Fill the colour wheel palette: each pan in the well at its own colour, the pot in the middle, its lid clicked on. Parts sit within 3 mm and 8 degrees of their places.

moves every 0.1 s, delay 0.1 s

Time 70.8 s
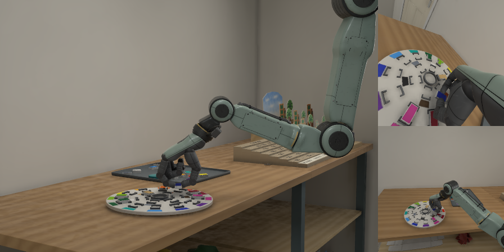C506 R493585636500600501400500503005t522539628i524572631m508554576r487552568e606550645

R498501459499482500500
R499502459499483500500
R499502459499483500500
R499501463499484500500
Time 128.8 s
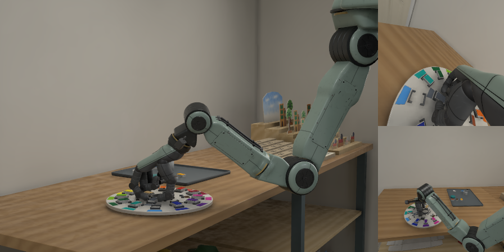C506 R476589615500600500406500534016t522531629i523580631m508552584r487548575e577574631

hold
Rr500500502
R500498500
R500497500
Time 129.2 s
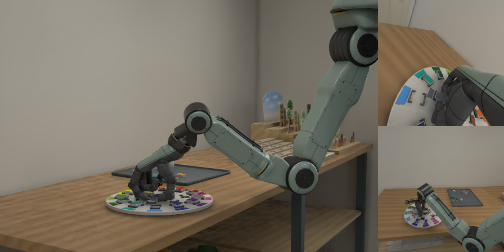C506 R476589615500600500406500534017t522531629i523581631m508553589r487549579e577574631

R501494500
R501491501
R500489507501499500500
R499488515501496500500
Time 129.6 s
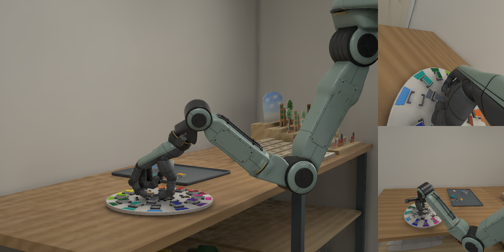C506 R476586615500600500406500534017t522531629i523581631m508553589r487549580e576574631

R497489527502493500500
R497491538503491499500
R497493545503490499500
R496495550504488499500
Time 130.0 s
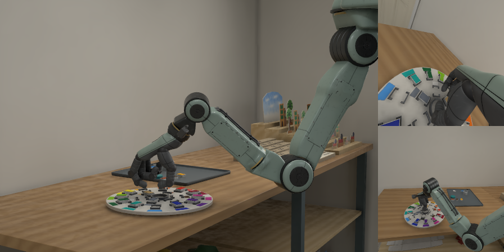C506 R475581629501600504403500523017t522531629i523581631m508553589r487549580e574574638

R496496553504487499500
R497497553504488500500
R497498553504488500500
R497499553505488500500
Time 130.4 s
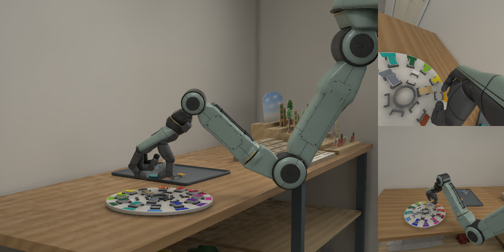C506 R473580649500600509400500507017t522531629i523581631m508553589r487549580e573573646

R496499553505488500500
R497500553504487500500
R497500553504487501500
R497501553505488501500
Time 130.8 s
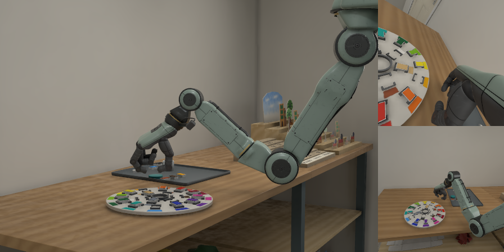C506 R471579676497599516401500484017t522531629i523581631m508553589r487549580e570570660

R497501553505488501500
R497501553504488502500
R497501553504488502500
R497502553504488502500
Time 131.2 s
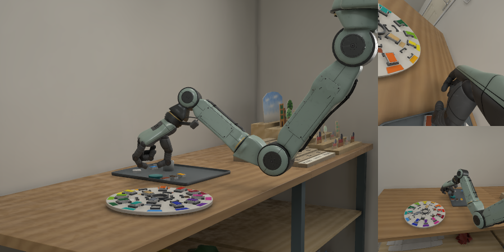C506 R469580700492597521406499466017t522531629i523581631m508553589r487549580e567566673

R497502553504487502500
R497502553504487502500
R497503553504488502500
R498504553504488502500
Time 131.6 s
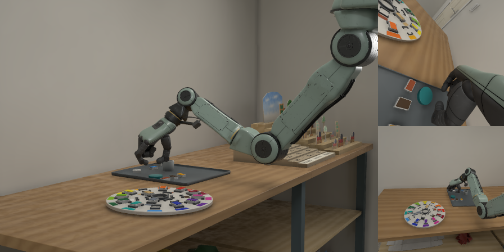C506 R467581724485596524415500448017t522531629i523581631m508553589r487549580e564557687

R498504550504488503500
R498503546504489503500
R498504542503490503500
R498505538503491502500
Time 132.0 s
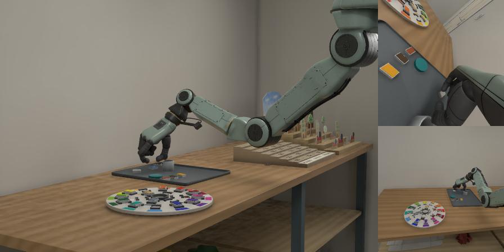C506 R466583743478594526424500435017t522531629i523581631m508553589r487549580e562548697

R499506531502493502500
R499507521501496502500
R500506512501498501500
R500502505
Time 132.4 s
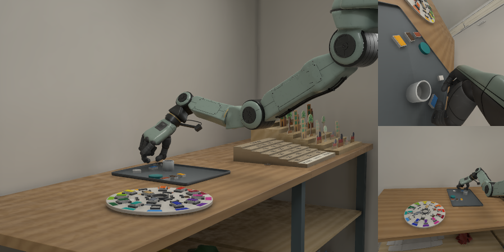C506 R465585757472593525432499427017t522531629i523581631m508553589r487549580e559535708

hold
hold
hold
R500504500
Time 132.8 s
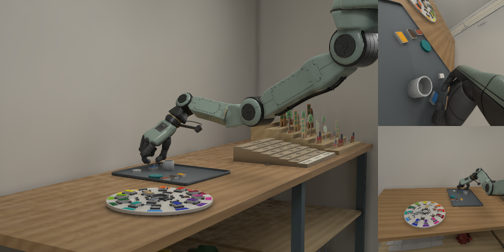C506 R465586758472592525432499427017t522531629i523581631m508553589r487549580e559534709

R499509500
R499510500501500500500
R499508500
R500506500
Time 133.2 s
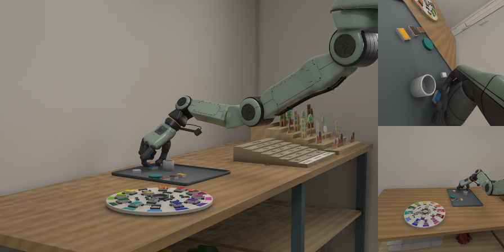C506 R464590758472592526432500427017t522531629i523581631m508553589r487549580e559534708

R500504500
hold
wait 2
Rt500503500i500496500
Rt500505500i501494500
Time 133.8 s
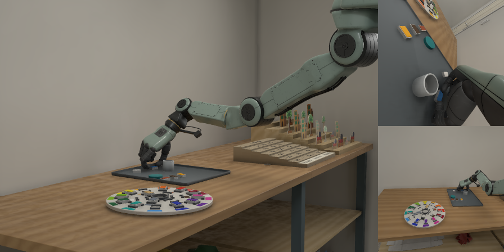C506 R464591758472592526432500427017t522531629i523581631m508553589r487549580e558534708

hold
Rt500501500
Rt500500499i500498498
Rt501502498i501496497m500500497r500500497
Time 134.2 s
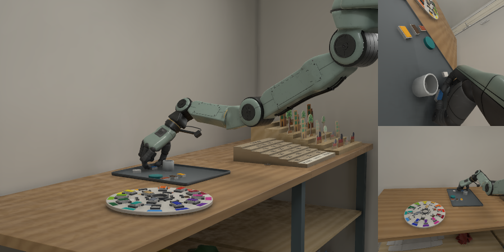C506 R464591758472592526432500427012t522534629i524578631m508553589r487549580e558534708

Rt501505497i501495497m500500496r500500496
hold
Rt500506498i500493498m500500496r500500497
Rt500505498i501493498m500500496r500500497
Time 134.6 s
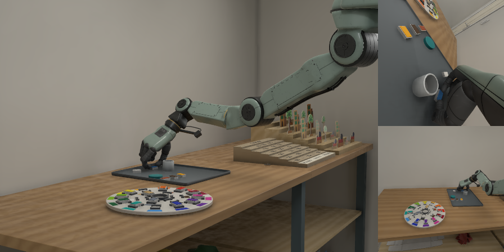C506 R464591758472592526432500427012t523534629i524577630m508553585r487549576e558534708

Rm500500496r500500497
R500499500m500500496r500501497
R500496500m500500496r500501497
R500492500
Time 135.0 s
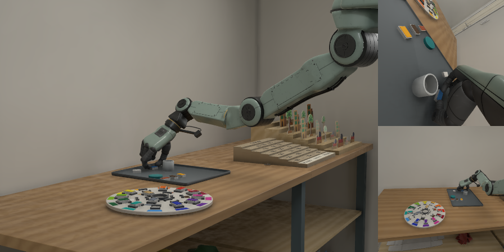C506 R464591758472592526432500427012t523534629i524577631m508553581r487549572e559534708

R501489496500499500500m500500497r500501497
R501486487500498500500
R502487476500497500500
R503489464500496500500m500501499r500501498
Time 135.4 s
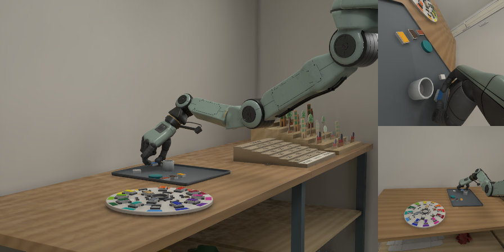C506 R465586756471592526433500426012t523534629i524577631m508553577r487550569e559537707

R503491454499494500500
R503493448499493500500
R503496446500493499500
R504498445500493499500
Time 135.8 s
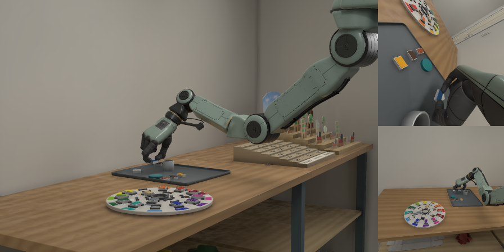C506 R467581734469592523440500420013t523534629i524577631m508554576r487551567e562552693

R504498445499493500500
R503499445499493500500
R503499445499493499500
R504500445499493499500
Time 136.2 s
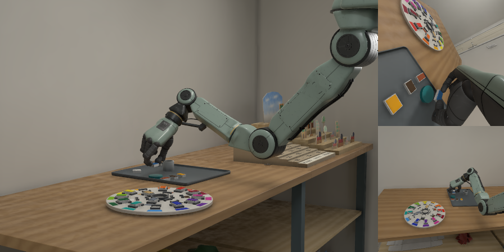C506 R468580713467592521448500415013t523534629i524577631m508554576r487551567e564559685

R504500445499493500500
R504500445499492500500
R503500445499492500500
R503501445499493500500
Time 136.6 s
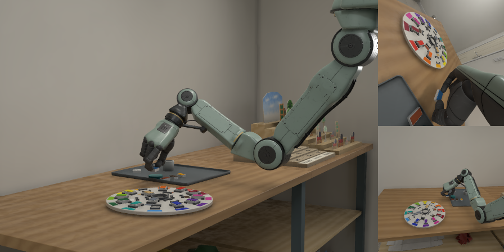C506 R470580688465592517457500410013t523534629i524577631m508554576r487551567e567565674

R504502445499493499500
R504502445499493499500
R504502446499493500500
R503501447500493500500
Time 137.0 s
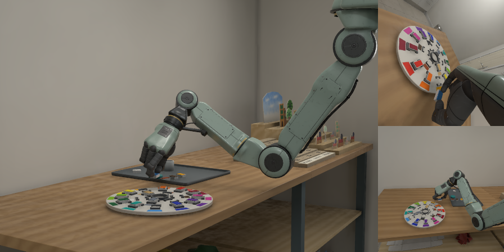C506 R472581664464592513467500406013t523534629i524577631m508554576r487551567e569569663

R503502446500493500500
R504502446499493500500
R504503446499493500500
R504503446499493500500
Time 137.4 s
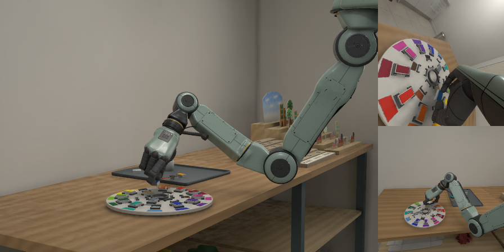C506 R474582639463592509477501403013t523534629i524577631m508554576r487551567e570571654

R504503447499493500500
R504503448499493500500
R503504452499494500500
R503504458500495500500
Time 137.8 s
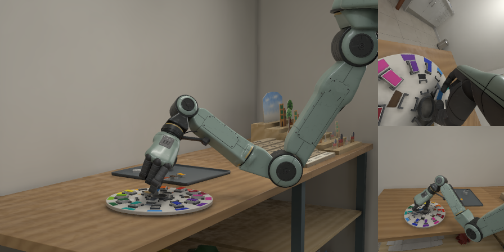C506 R476584613463593505489500401013t523534629i524577631m508554576r487551567e570572643

R502503468500496501500
R502503478499497501500
R501503488499498500500
R500501495
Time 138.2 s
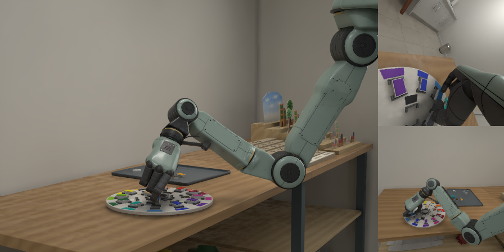C506 R477585600462592503494501400013t523534629i524577631m508554576r487551567e571572639

hold
hold
hold
R501501501
R501502500500501500500
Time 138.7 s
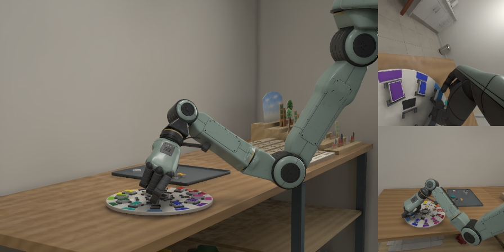C506 R477585599462592502494500400013t523534629i524577631m508554576r487551567e570572639

R500503500
R500503500
R500504500
R500504500
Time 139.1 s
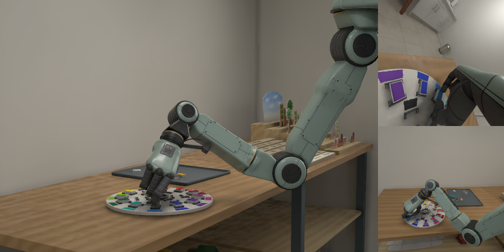C506 R477586599462592503493500400013t523534629i524577631m508554576r487551567e571572639

hold
hold
Rt500504498i500495498
Rt500501499i500498499
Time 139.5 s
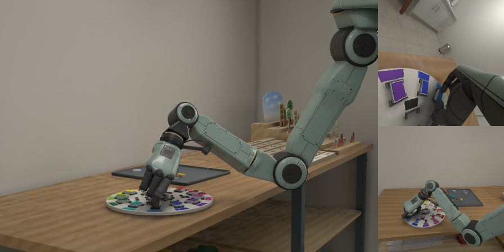C506 R477587599462592503493500400013t522534629i524577631m508554576r487551567e571572639

Rt500499500i500501500
hold
Rt500498500i500501500
Rt500498500i500501500
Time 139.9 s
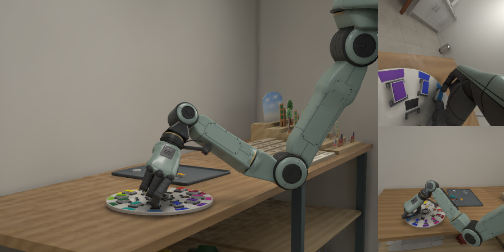C506 R477587599462592503493500400014t522533629i523578631m508554576r487551567e572572639

Rt500497500i500503500
Rt500499500
Rm500499503r500499502
R500498500m500499507r500498506
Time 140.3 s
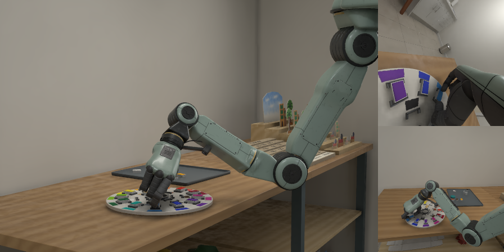C506 R477588599462592503493500400018t522531629i523581631m508554576r487551567e572572639

R500496500r500497508
R500493500m500500507r500498508
R500491501m500500507r500499506
R499490506500504500500r500500504
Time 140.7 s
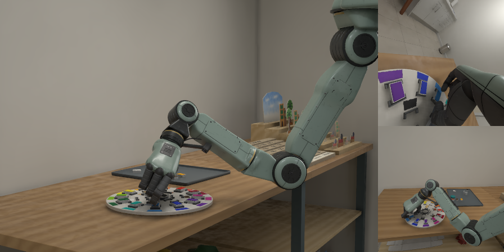C506 R477585599462592503493500400017t522531629i523581631m508553584r487548576e571572639

R498492513500508499500m500500504
R497495519500511498500r500500502
R495496524499514497500
R494497528499517497500
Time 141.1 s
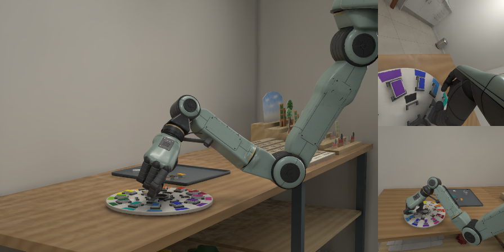C506 R476582607465594508477500403017t522531629i523581631m508553589r487548580e571572641

R494498530499518497500
R495499530499518497500
R495499530499519497500
R494499531499519497500
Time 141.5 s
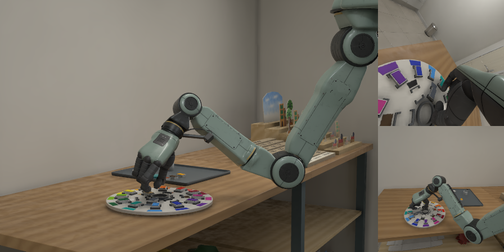C506 R474582619472595514454500411017t522531629i523581631m508553590r487548580e571572643

R494499531499518497500
R494500531498518498500
R494500531498518498500
R494500531498519498500
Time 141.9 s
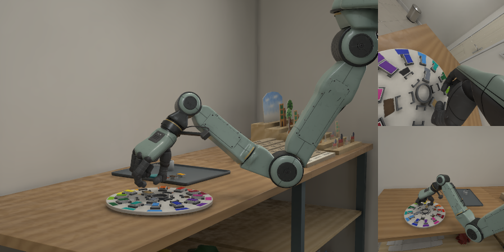C506 R471582633481597518431500428017t522531629i523581631m508553590r487548580e571572646

R494500531498519498500
R494500531498518498500
R494500531498518499500
R494500531498518499500
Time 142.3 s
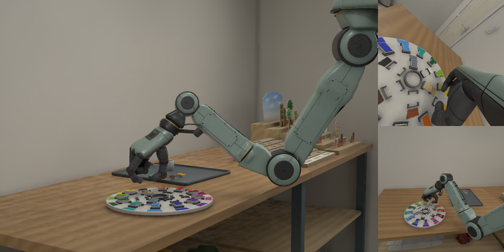C506 R469582647490598518413500451017t522531629i523581631m508553590r487548580e570572650

R495500531498518499500
R494500532497519499500
R494501532497519499500
R495501532497518500500
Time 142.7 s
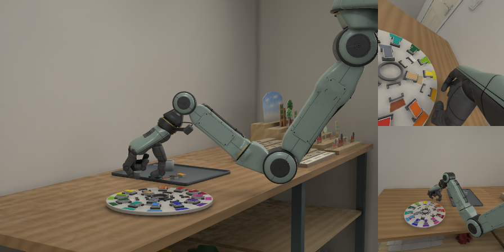C506 R466582661497599515403500478017t522531629i523581631m508553590r487548580e569571653

R495501531498518500500
R495501531498518500500
R495501531497518500500
R495501532497519501500
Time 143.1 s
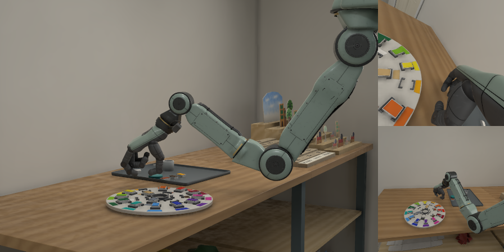C506 R464583675501599511400500505017t522531629i523581631m508553590r487548580e567569656

R494501532497519501500
R495501532498518501500
R495501532498518501500
R495501532498518502500
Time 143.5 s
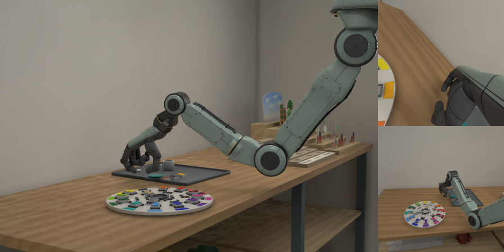C506 R462583689502600505406500534017t522531629i523581631m508553590r487548580e564567660

R495501531498518502500
R496502531497518502500
R496501532498519502500
R496502532498519502500
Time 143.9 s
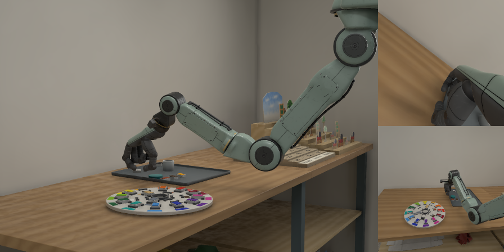C506 R459584703500600500419500559017t522531629i523581631m508553590r487548580e561563665

R495501532498518503500
R496502531499518503500
R496502531499518502500
R496502531499518502500
